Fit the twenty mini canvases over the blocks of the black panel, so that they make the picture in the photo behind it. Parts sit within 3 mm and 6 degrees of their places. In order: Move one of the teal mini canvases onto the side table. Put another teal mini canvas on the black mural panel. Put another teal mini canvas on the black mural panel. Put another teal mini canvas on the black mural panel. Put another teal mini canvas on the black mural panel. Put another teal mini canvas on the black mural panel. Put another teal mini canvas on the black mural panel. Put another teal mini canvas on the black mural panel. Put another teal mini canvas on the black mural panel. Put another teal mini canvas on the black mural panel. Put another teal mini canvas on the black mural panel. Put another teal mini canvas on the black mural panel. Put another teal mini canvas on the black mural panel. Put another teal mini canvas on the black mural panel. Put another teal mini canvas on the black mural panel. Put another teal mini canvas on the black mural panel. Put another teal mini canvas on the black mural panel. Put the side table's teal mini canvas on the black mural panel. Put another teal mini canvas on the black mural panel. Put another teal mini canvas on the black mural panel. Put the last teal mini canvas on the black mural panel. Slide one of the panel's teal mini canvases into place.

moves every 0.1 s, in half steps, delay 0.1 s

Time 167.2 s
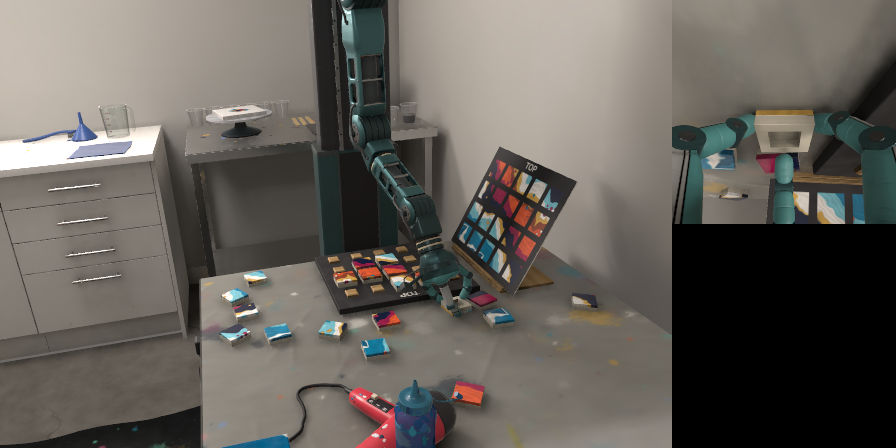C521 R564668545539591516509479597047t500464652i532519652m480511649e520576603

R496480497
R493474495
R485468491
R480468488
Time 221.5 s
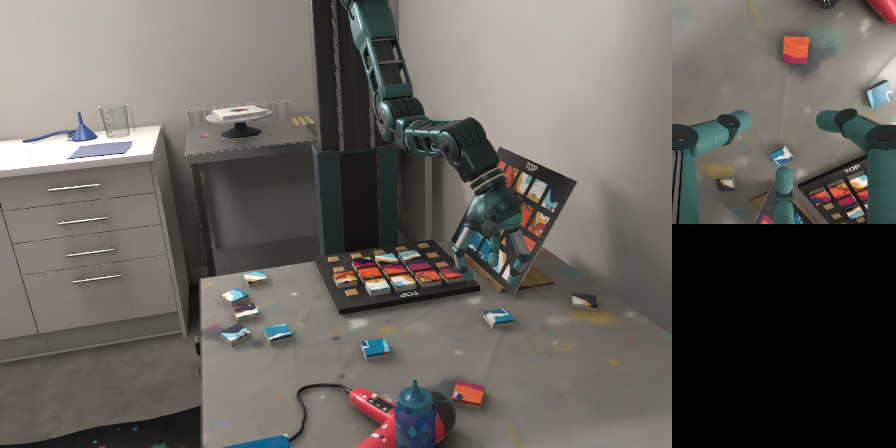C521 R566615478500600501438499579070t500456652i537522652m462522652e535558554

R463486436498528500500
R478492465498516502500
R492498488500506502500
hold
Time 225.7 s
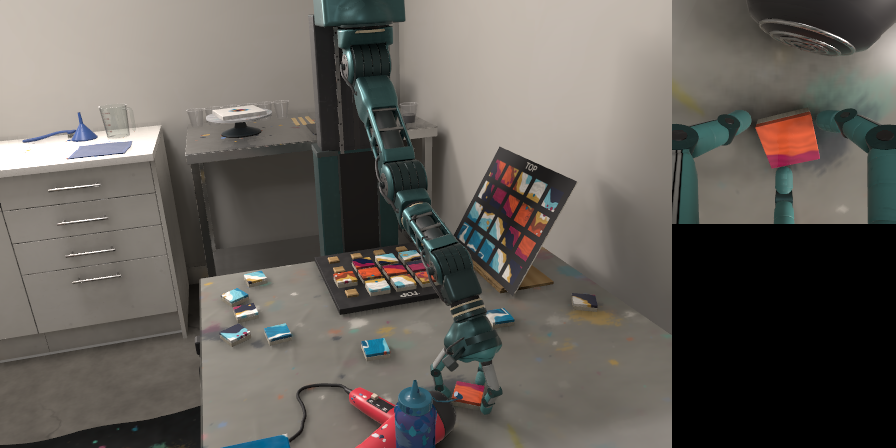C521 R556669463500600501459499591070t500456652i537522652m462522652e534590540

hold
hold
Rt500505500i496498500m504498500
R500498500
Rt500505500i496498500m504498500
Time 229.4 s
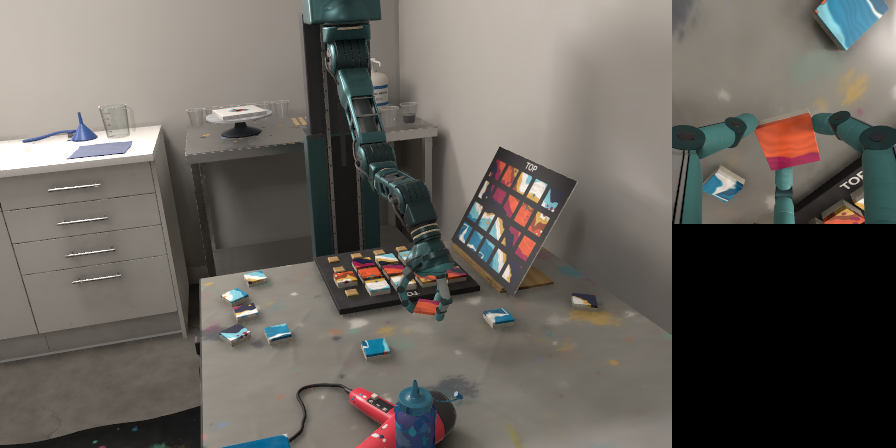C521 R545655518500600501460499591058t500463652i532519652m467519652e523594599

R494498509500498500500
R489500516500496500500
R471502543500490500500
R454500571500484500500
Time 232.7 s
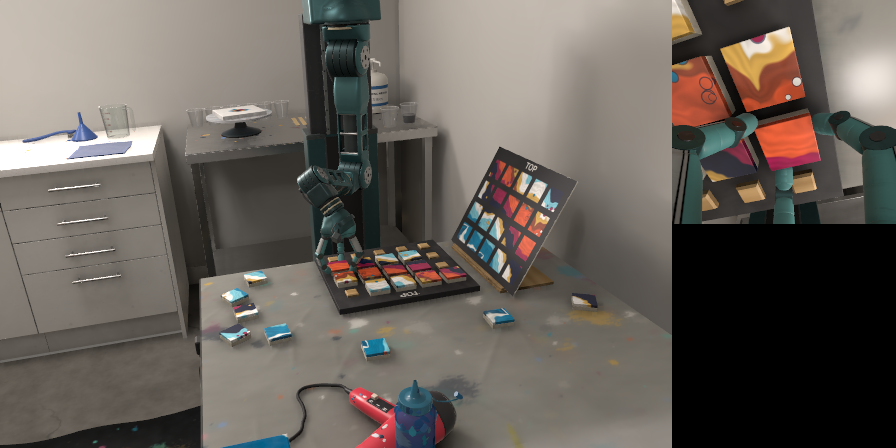C521 R496664594500600500415500553058t500463652i532519652m468519652e509620662

Ri493494498m508494498
Ri493494498m508494498
Rt500505499i495495499m506496499
Rt500502500i498498500m502498500
R500498500t500499500i501500500m499500500
Rt500499500i501501500
Rt500498500i502501500m498501500
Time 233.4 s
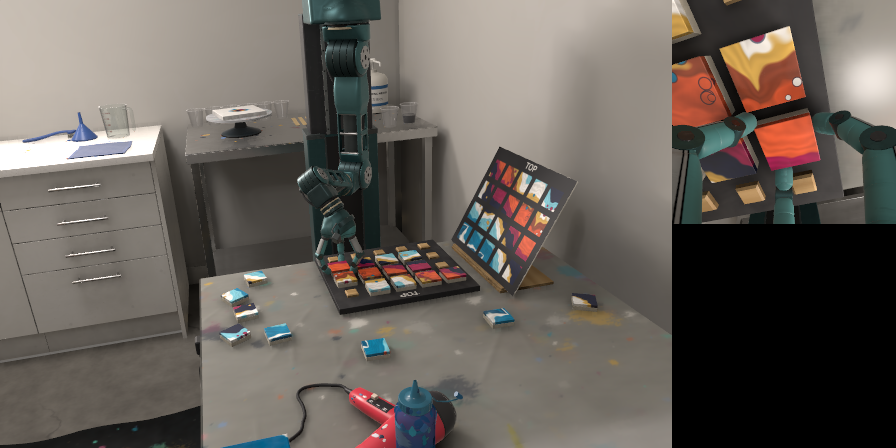C521 R496664594500600500415500553061t500461653i533519652m466519653e509620662

R500498500t500498500i502501500m498501500
R500496500t500496500i504502500m496502500
R500488500t500496500
R500480500
R498468500
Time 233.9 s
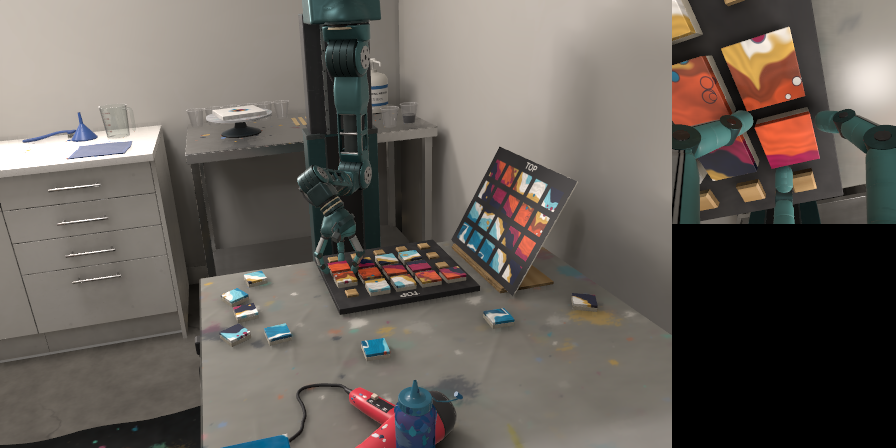C521 R496663594500600500415500553068t500457653i537521652m463521652e509620661

R495458495500502500500
R477458481500510500500
R455470467500520500500
R430486448500532500500
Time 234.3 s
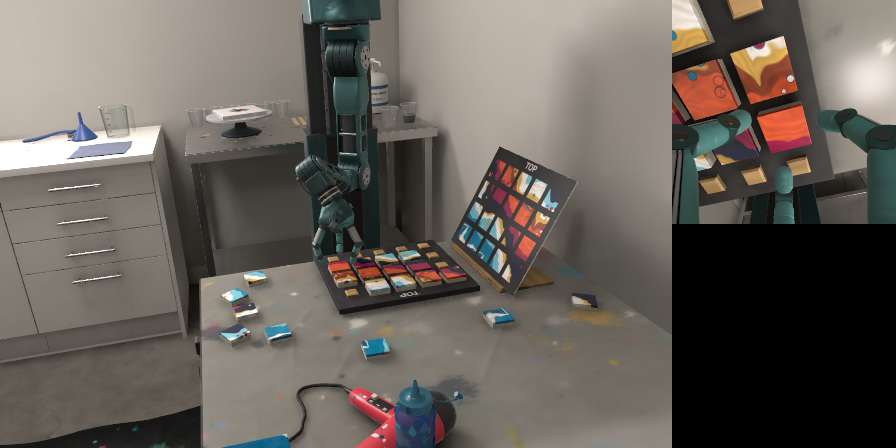C521 R494656593500600499417500556070t500456653i537522652m462522652e508620658

R409498432500540500500
R398504424500544500500
R397506422500546500500
R397504422500546500500
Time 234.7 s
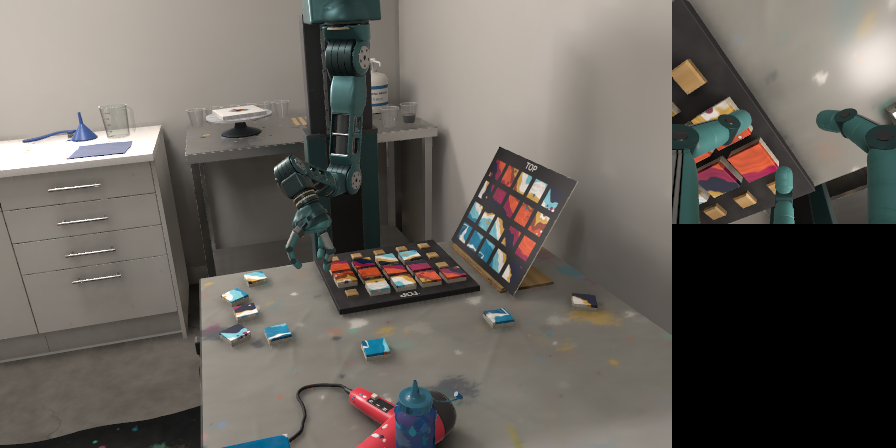C521 R477654580501600500434500575070t500456653i537522652m462522652e499619645

R394504423500548502500
R394504423500548502500
R398506424500546502500
R404504427498542502500
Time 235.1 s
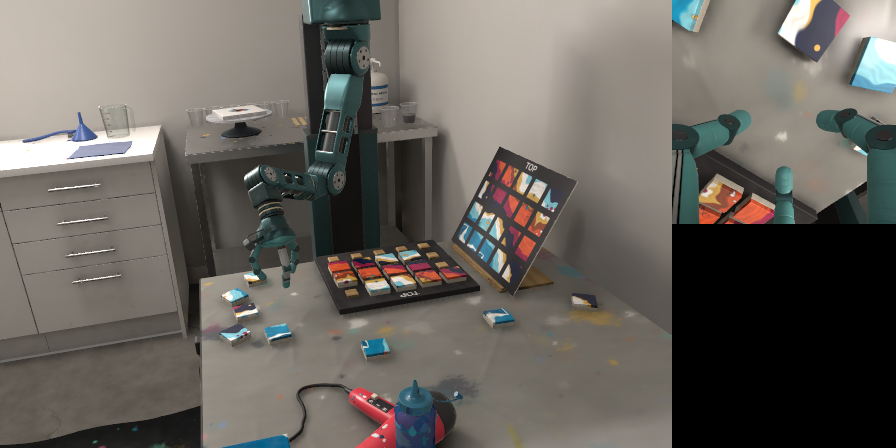C521 R456655564501600501463500593070t500456653i538522652m462522652e487613631

R417504435497538504500
R441502456499526504500
R468502476500516502500
R488502490
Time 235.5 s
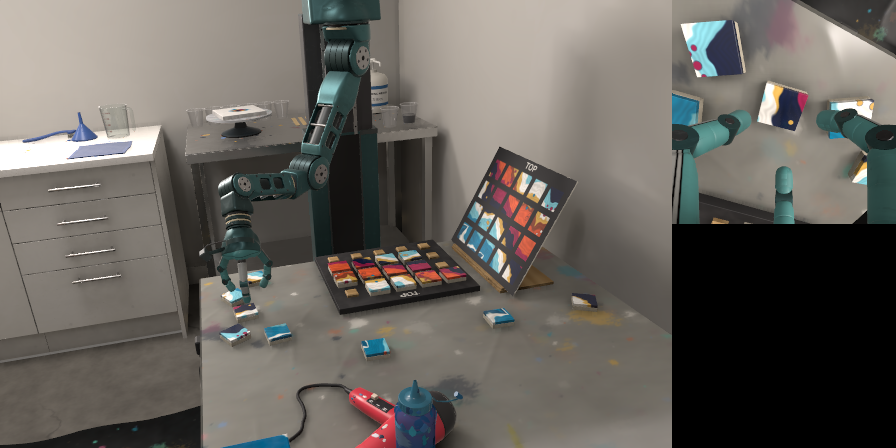C521 R438656551500600500488500599070t500456653i538522652m462522652e477604620

hold
hold
hold
R498522502500498500500
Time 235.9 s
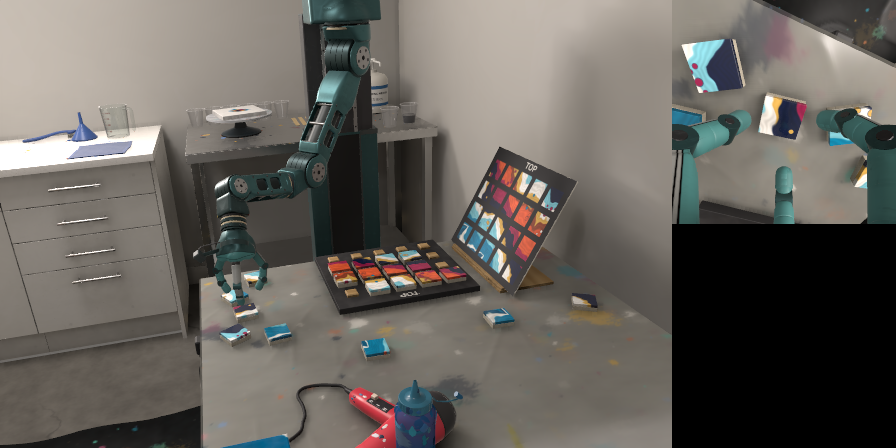C521 R437656550500600500491500600070t500456653i538522652m462522652e476603619

R496544501500496500500
R496554501
R498550500
R500538500
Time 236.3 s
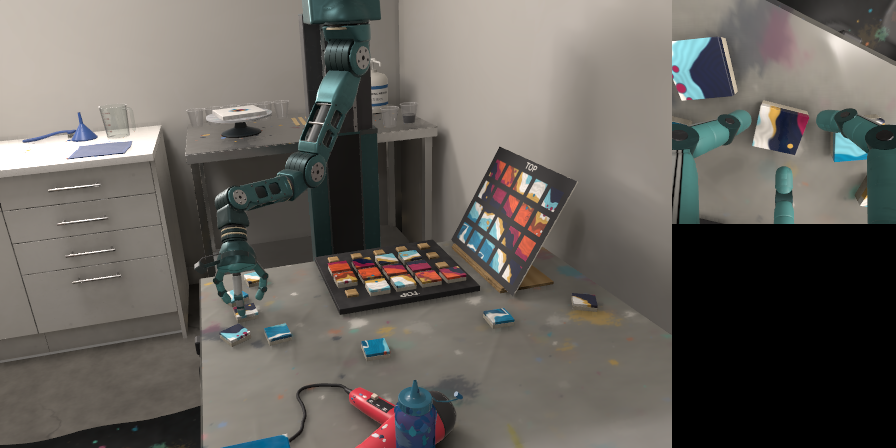C521 R436665550500600500489500599070t500456653i538522652m462522652e476603619

R500524500
R500510500
hold
hold
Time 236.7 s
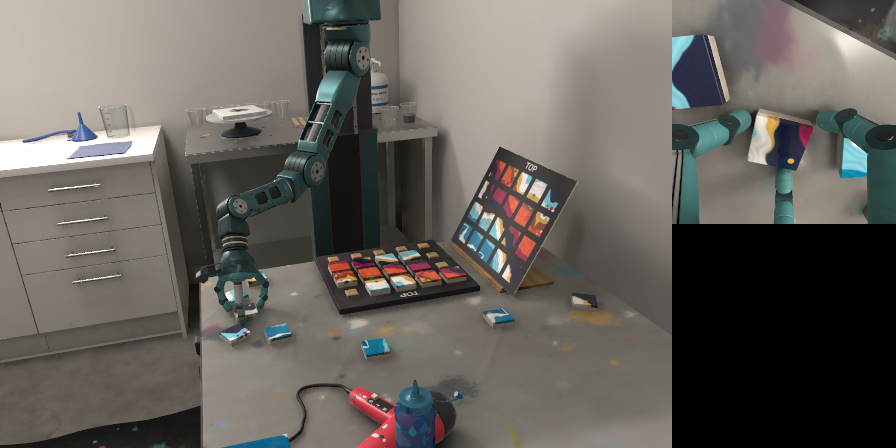C521 R436669550500600500489500599070t500456653i538522652m462522652e475602618

Rt500503500i498499500m502499500
R500498500t500505500i496498500m504498500
Rt500505500m504498500
Rt500505500i496498500m504497500
Rt500501500i499499500m501499500
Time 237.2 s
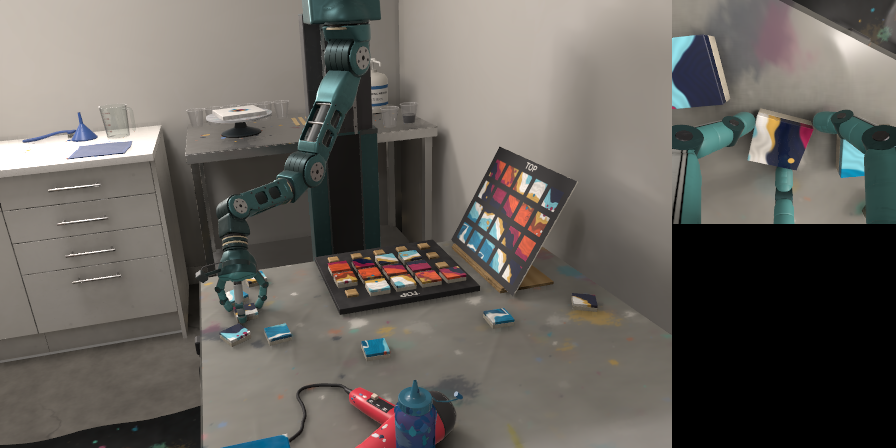C521 R436669550500600500489500599062t500461653i534520652m466520653e475603619

R500498500t500504499i495497499m505497499
R500486500t500507498i491495498m509495498
R500470500
R502452500
R507440503500498500500
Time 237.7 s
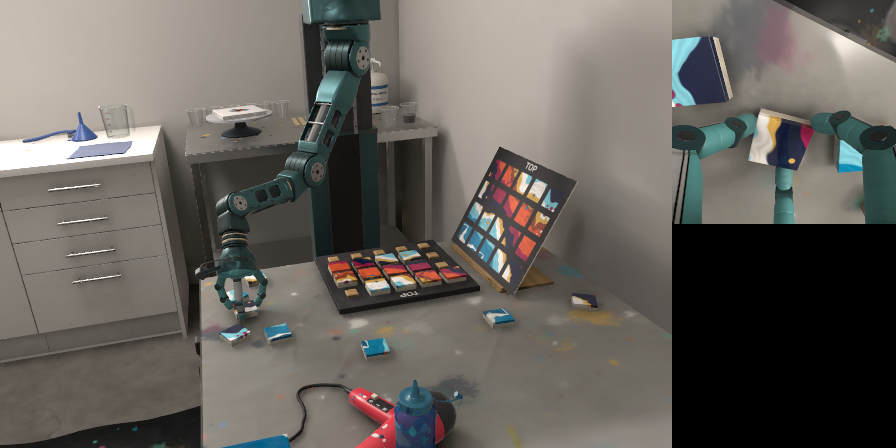C521 R436666550500600500489500599058t500463652i533519652m468519652e475603619

R529442509500490500500
R556456519500482500500
R590478529500472500500
R615492538502464500500
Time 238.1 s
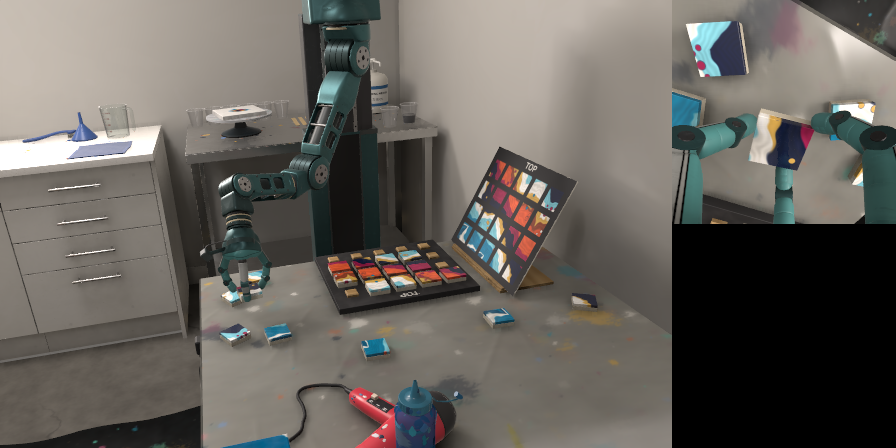C521 R441655552500600499483501599058t500463652i533519652m468519652e479606622

R628498544502458498500
R630498545500458498500
R632500545500458498500
R632500543500458498500
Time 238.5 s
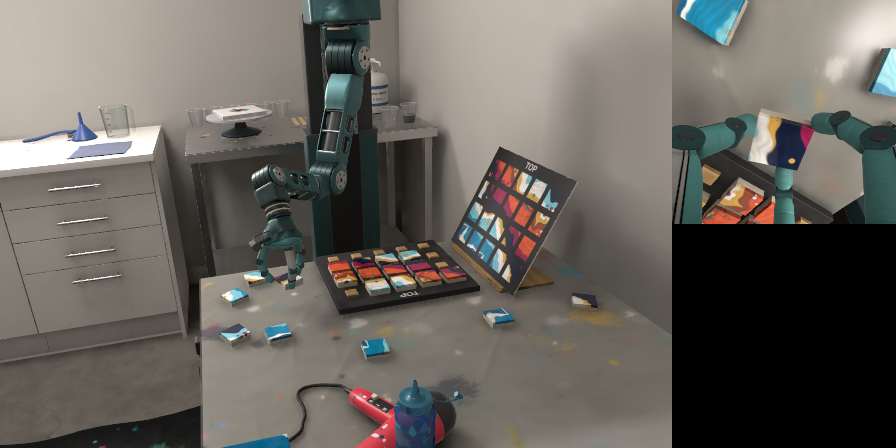C521 R466653560500600499457500590058t500463652i533519652m468519652e491614631

R632500543502456498500
R632500543502456498500
R630500543500458498500
R630500543500458498500
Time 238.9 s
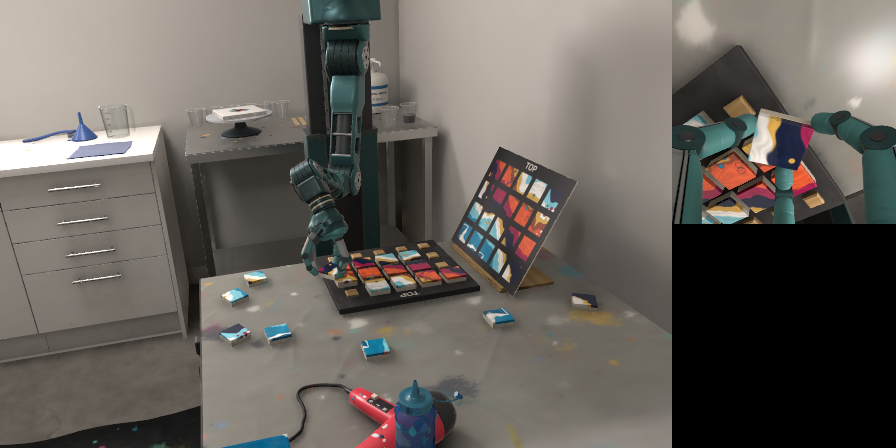C521 R493653570500600500432500573058t500463652i533519652m468519652e502618641

R632500543500458498500
R632500543500458498500
R632500543500458498500
R632500543500456498500
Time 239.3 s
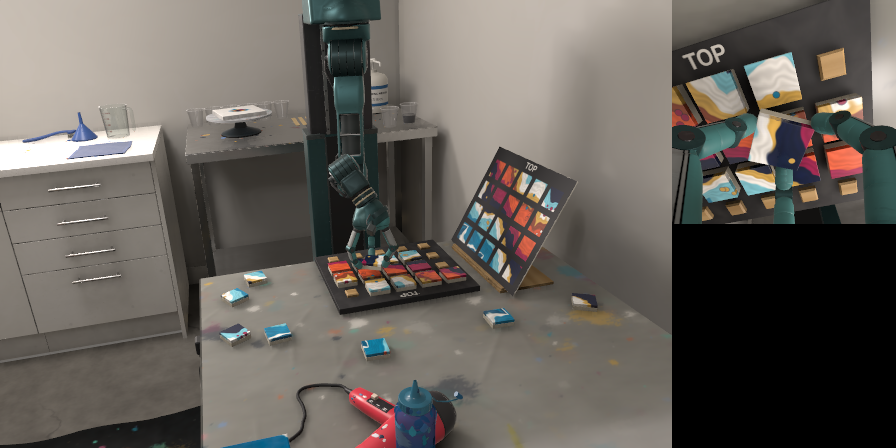C521 R520653579500600500413500550058t500463652i533519652m468519652e508620649

R632500543500456498500
R630500543502458498500
R623500539502462498500
R609498535500466498500
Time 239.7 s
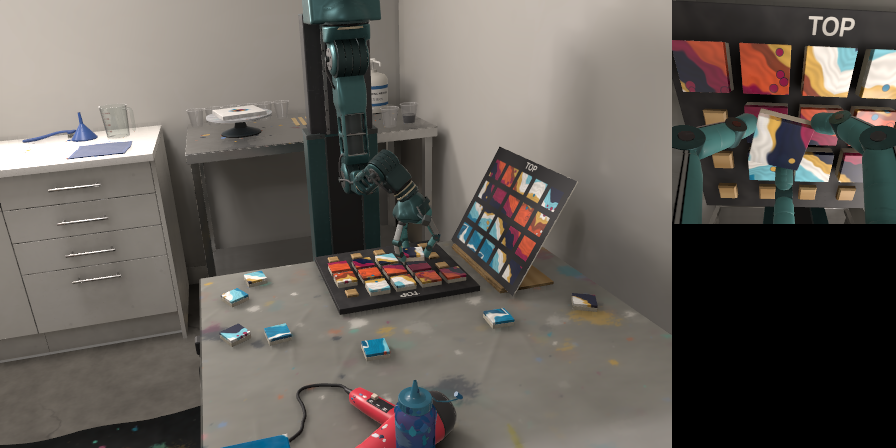C521 R547653588499600500402499521058t500463652i533519652m468519652e511620650

R577500525500476498500
R544500512501486496500
R518500503
hold
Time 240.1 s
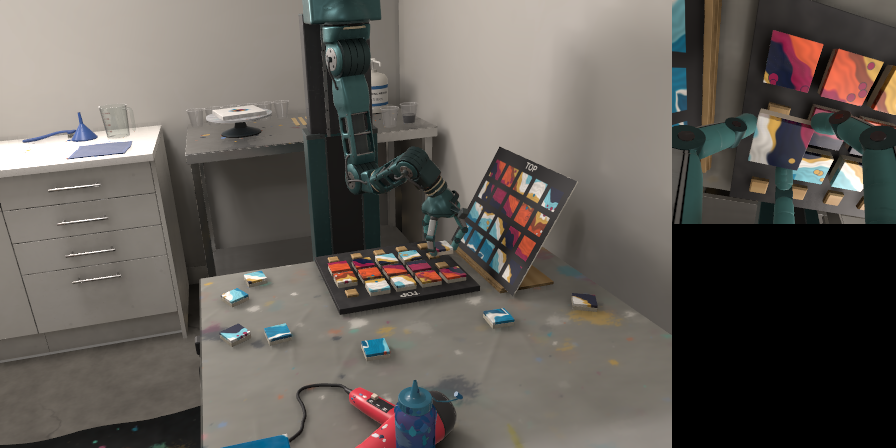C521 R564653594499600500400499503058t500463652i533519652m468519652e515619647

hold
hold
hold
R500516500500498500500
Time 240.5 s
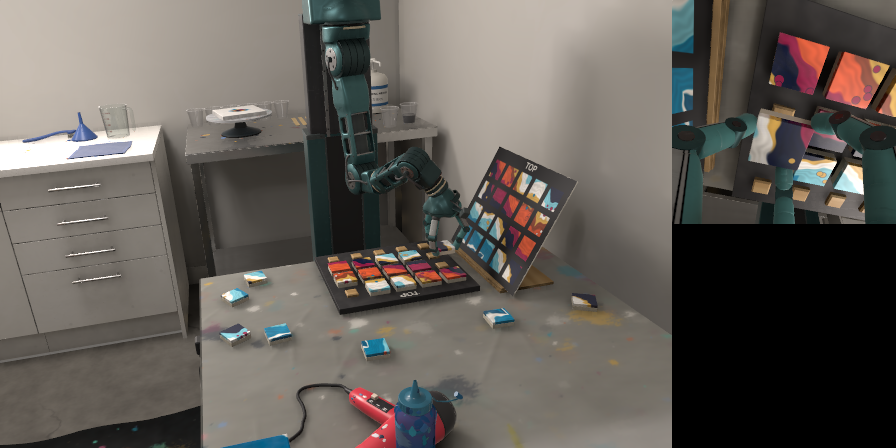C521 R564653594501600500400501503058t500463652i533519652m468519652e515619647

R500532498
R500540500500498500500
R500538500
R500532500
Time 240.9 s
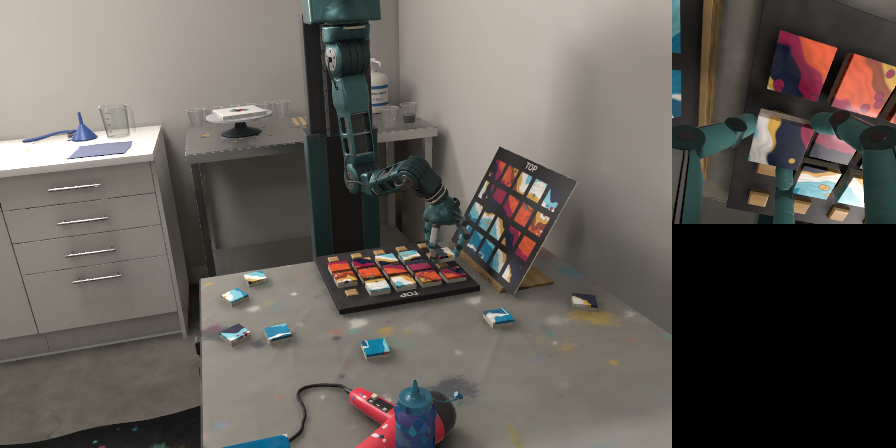C521 R564659593500600500400500501058t500463652i533519652m468519652e515619648

R500524500
R500518500
R500512500
R500510502
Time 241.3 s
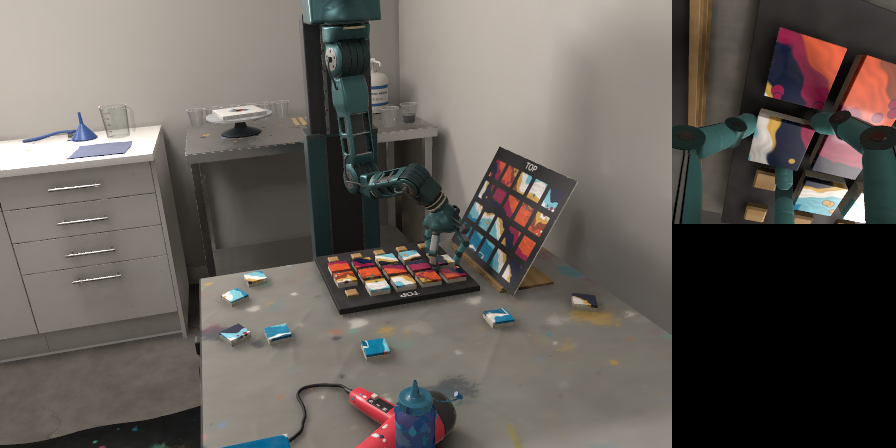C521 R564664593501600500400501501058t500463652i533519652m468519652e514620649

R500504502
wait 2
Rt500503500i496497499m504498499
R500498502t500501500i499500500m499500500
Rt500499500i501500500
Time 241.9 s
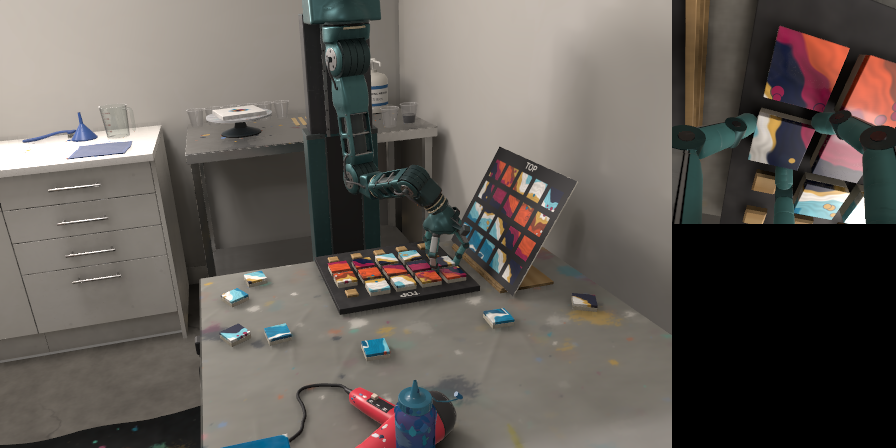C521 R564664593501600500400501501059t500463652i534519652m468518652e514620650

R500498500t500498500i501501500m498501500
R500498500t500498500i501501500m498501500
R500494500t500497500i502501500m497502500
R500488500t500495500i503502500m496503500
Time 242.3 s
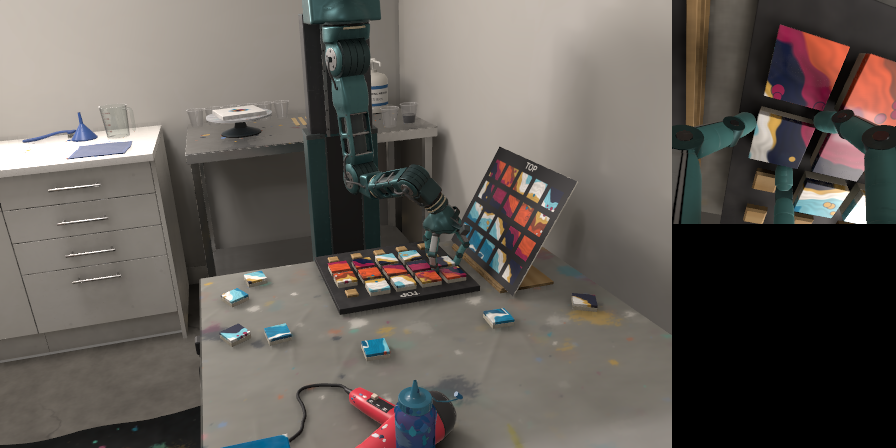C521 R564664594501600500400501501063t500461652i536521653m466520652e514620649

R500480498
R500466498500498500500
R497456493500496500500
R490458480500482500500
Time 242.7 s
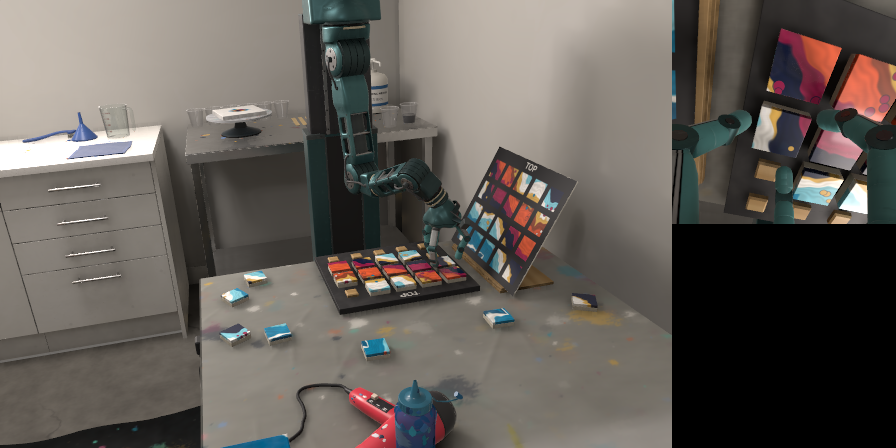C521 R564659593501600500400501500071t500456652i538522653m462522652e514620649

R476468463496464497500
R447478445485450493500
R418484436469446490500
R396482438450454493500
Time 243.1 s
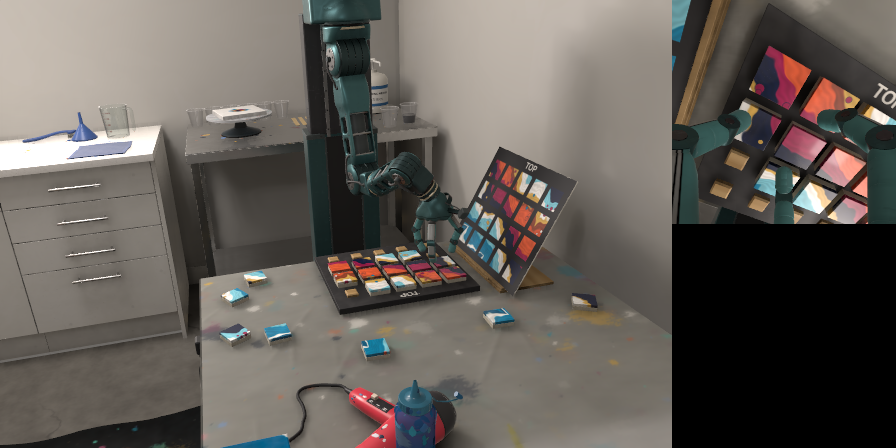C521 R557653585505600493404503474071t500456652i538522653m462522652e516618642

R386480448438466496500
R385482460429470509500
R390486467428472525500
R397490473433468542500
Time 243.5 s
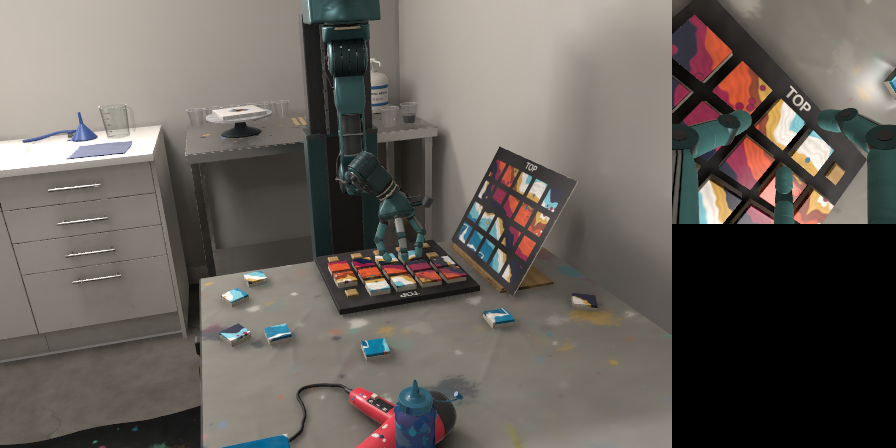C521 R534649573511588453414485452071t500456652i538522653m462522652e509620650

R401494475441464556500
R404498478453458568500
R406500482465454577500
R407500485479450579500
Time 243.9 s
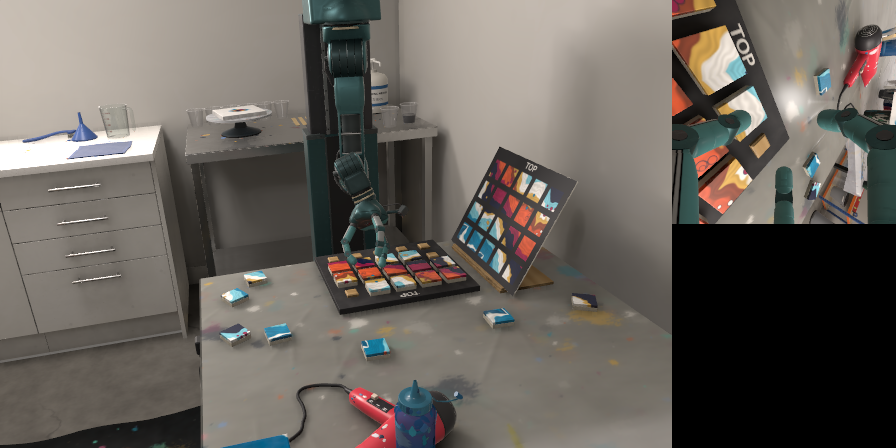C521 R514647568498565424445436446071t500456652i538522653m462522652e508620663

R409500485493450582500
R409502485511450581500
R407502485526452580500
R403504486537454574500
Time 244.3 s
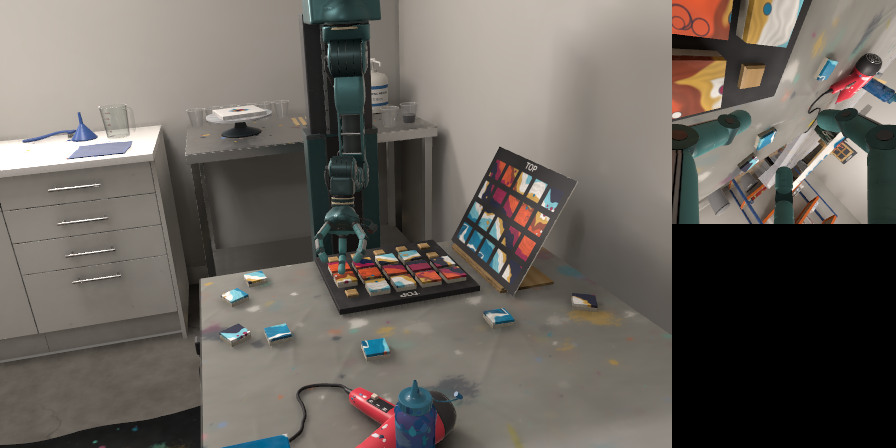C521 R495647565492562422508422438071t500456652i538522653m462522652e509620662

R397504487546454568500
R388506487554454557500
R382508488561456546500
R376514489567462525500
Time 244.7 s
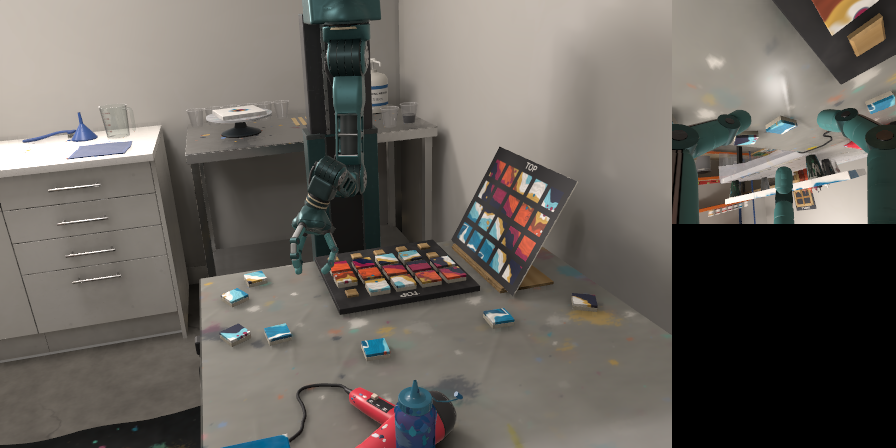C521 R473649563486580442558459429071t500456652i538522653m462522652e506619647

R374518490572472507500
R379520493567482492500
R391522498558488484500
R396516503543484486500
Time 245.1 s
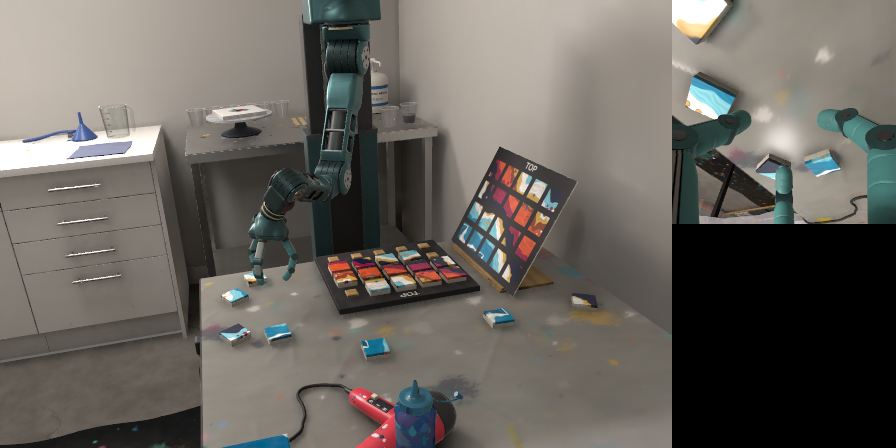C521 R448654563492598482572493431071t500456652i538522653m462522652e494611623

R399510509528474491500
R420506511515474497500
R451504509504480499500
R477502504500488502500
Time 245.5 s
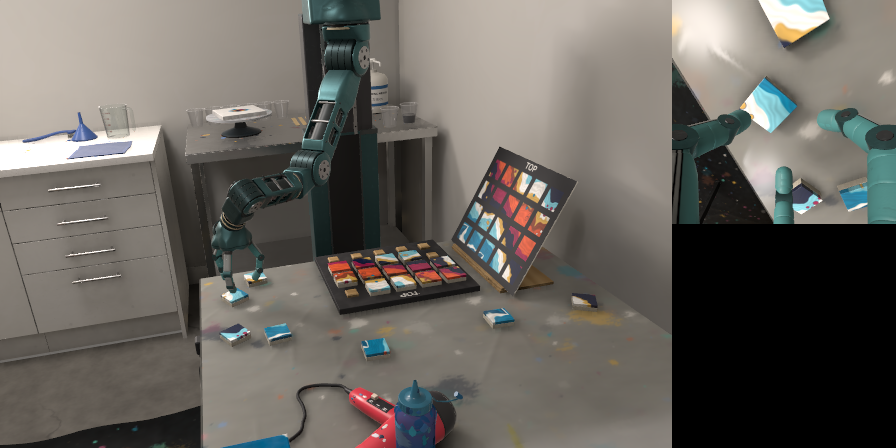C521 R430656565501600501582500443071t500456652i538522653m462522652e480600611

hold
hold
hold
hold
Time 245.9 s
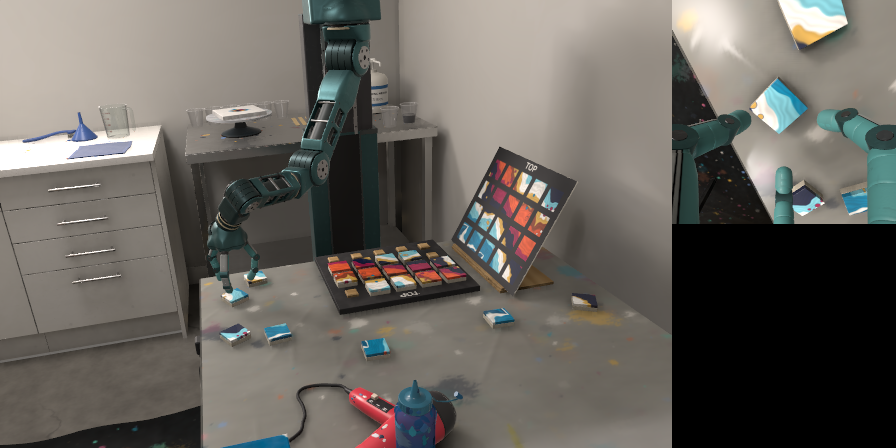C521 R429656566500600500584500446071t500456652i538522653m462522652e478600612

hold
B502500500
B511500500
B525500500
B541500500
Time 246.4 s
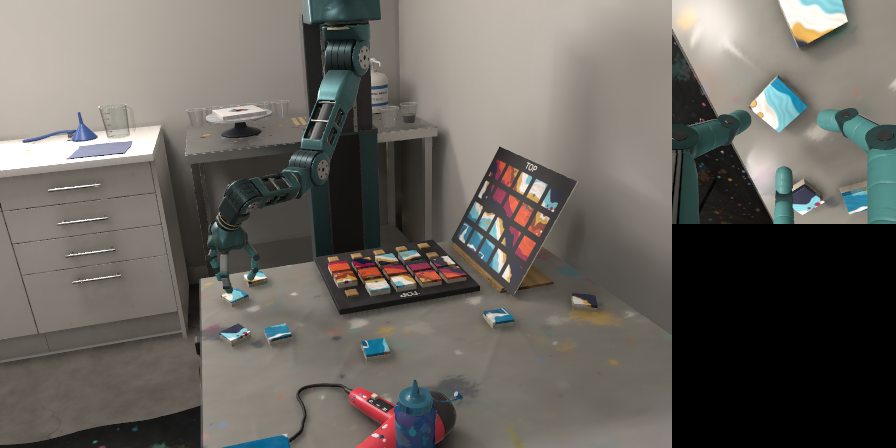C521 R429656565500600500584500446071t500456652i538522653m462522652e479600611

B552500500
B559500500
B560500500
B556500500
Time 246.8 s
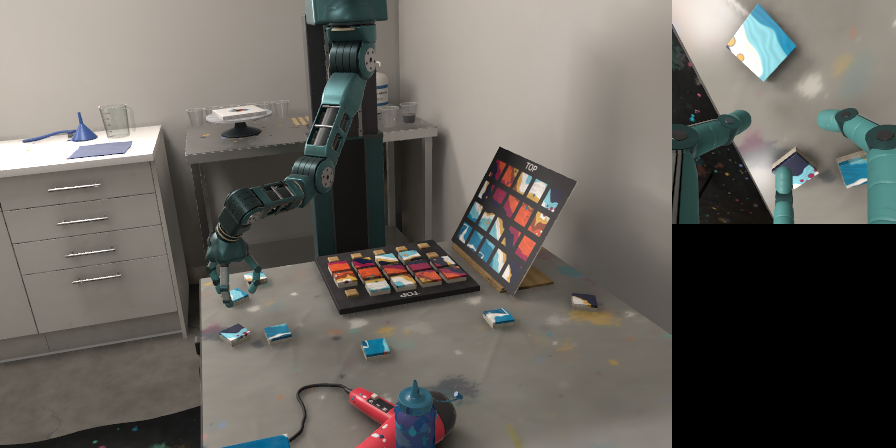C521 R433656545500600500584500446071t500456652i538522653m462522652e483600591

B547500500
B534500500
B519500500
hold
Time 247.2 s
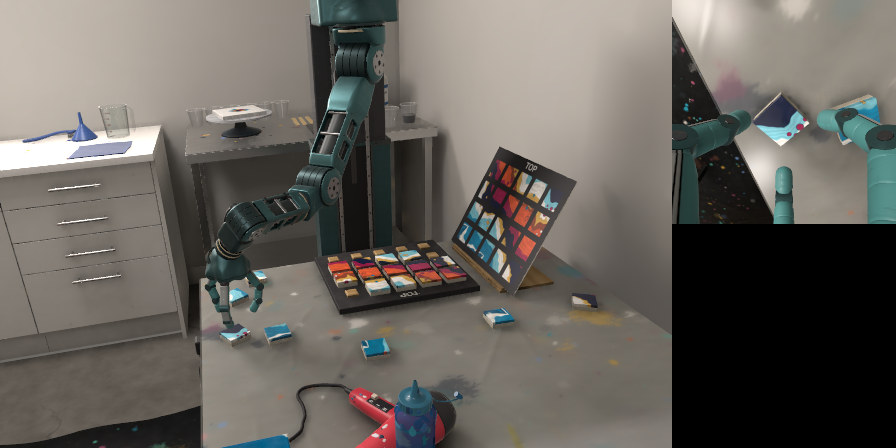C521 R436657525500600500584501446071t500456652i538522653m462522652e486600572

hold
hold
R500498500
hold
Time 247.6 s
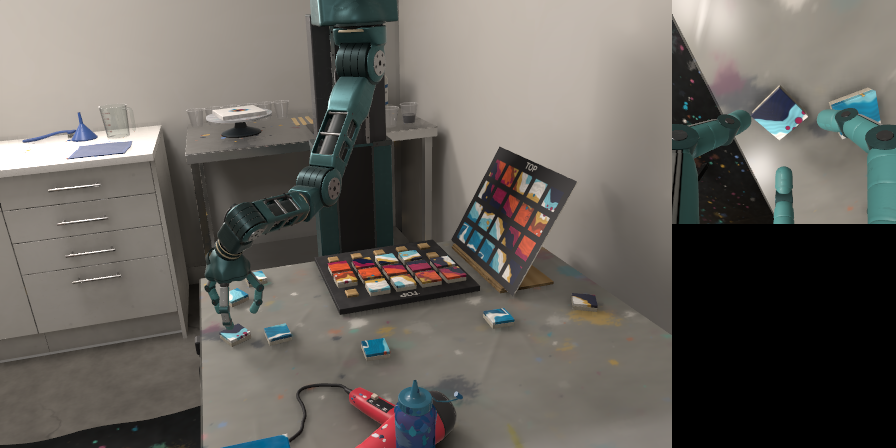C521 R436656524500600500584500446071t500456652i538522653m462522652e487600570

hold
hold
hold
R494522501
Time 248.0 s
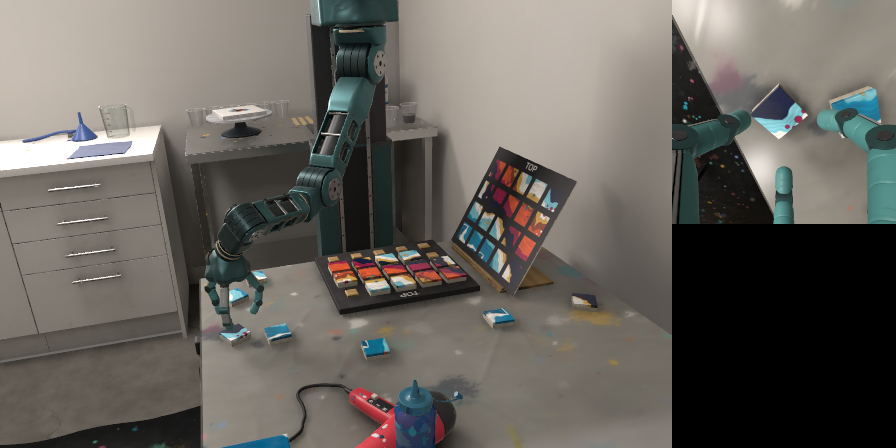C521 R437656524500600500584500446071t500456652i538522653m462522652e487600570

R489546496500502498500
R491556496
R496550497
R500536500
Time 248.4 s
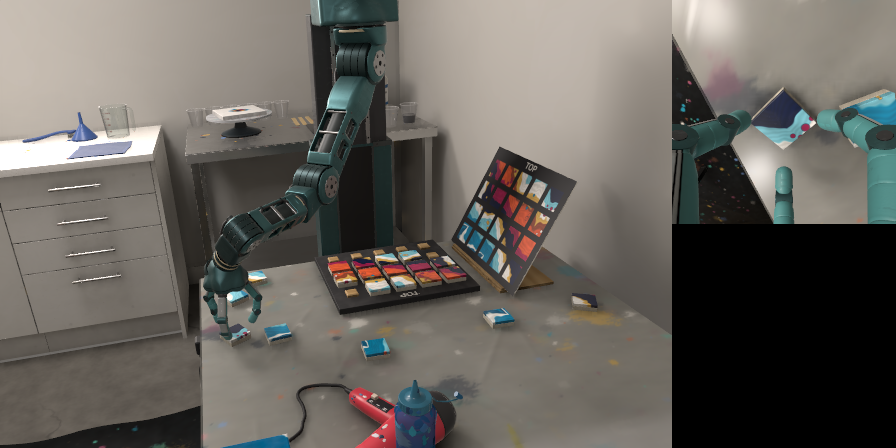C521 R435663523501600500583500445071t500456652i538522653m462522652e485598569

R502522500
R502510500
hold
hold
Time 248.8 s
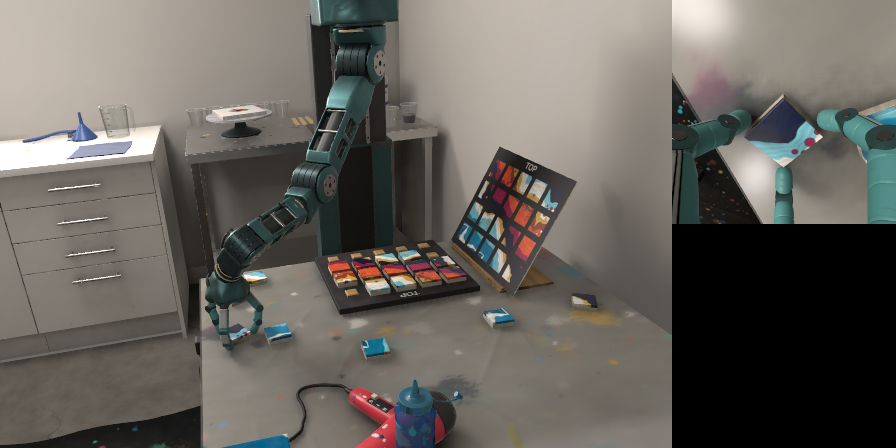C521 R435669523501600500583500445071t500456652i538522653m462522652e484597568

hold
Rt500503500i497498500m502499500
R500498500t500505500i495497500m504498500
Rt500505500m504498500
Rt500505500i495497500m504498500
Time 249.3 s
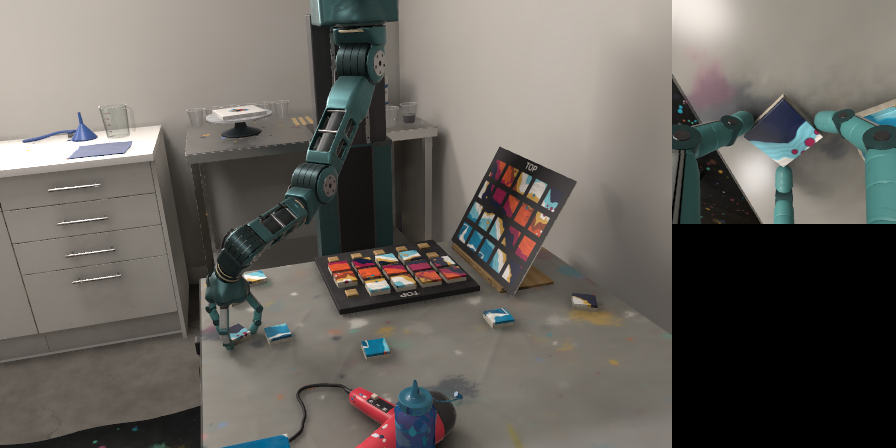C521 R435669523501600500583500445065t500460652i535520653m464521652e484597568

Rt500504500m504498500
R500498500t500503499i496497499m504498499
R500486500t500506498i492495497m508495497
R500470500i491495497
R500452500m508495498
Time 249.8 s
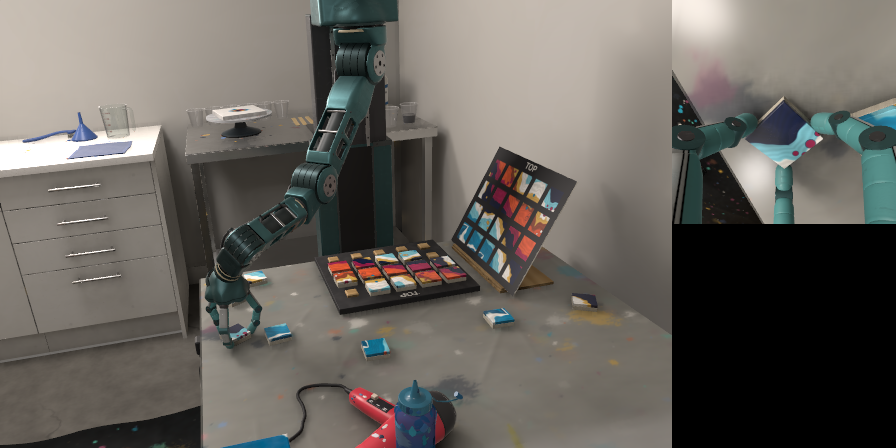C521 R435668523500600500583500445058t500463652i532519652m467519652e484597568

R504440501496504501500
R515444497483514503500
R526458491471528505500
R536476484454546506500
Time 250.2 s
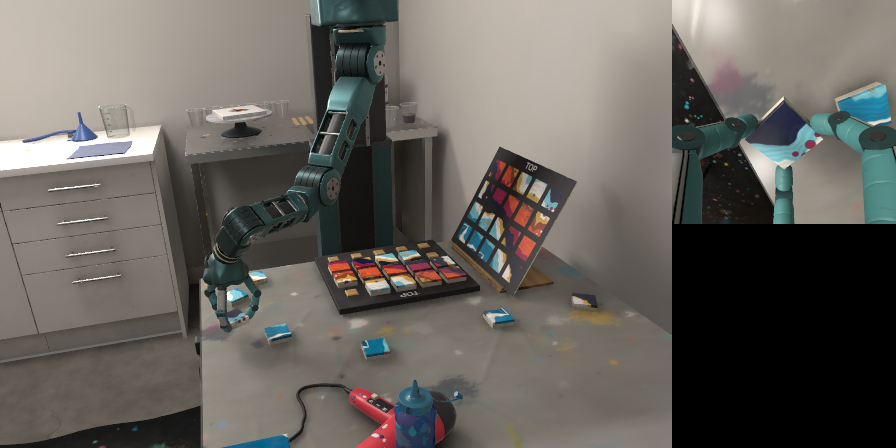C521 R436657523499600495581498442058t500463652i532518652m467519652e486600571

R541492479440560505500
R539502485435568502500
R534502490435572498500
R528502501438576494500
